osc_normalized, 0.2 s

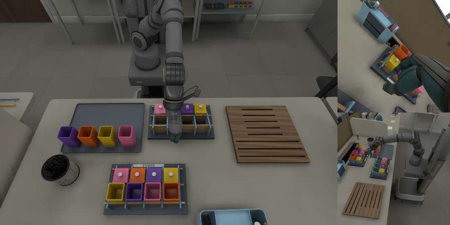R 581 147 131, -1 0 -100, 100 -5 -1, 14, tips 13 21 104, 13 58 105, 6 36 63. Base. Camera 856 127 694, -55 -1 -83, 0 100 -1

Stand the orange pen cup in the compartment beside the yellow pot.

[0.040, -0.194, 0.009, -0.001, -0.002, 0.007, 0.25, 0.000, -0.068, 0.000, 0.000, 0.069, 0.000, 0.000, 0.000, 0.000, 0.000, 0.000, 0.000]
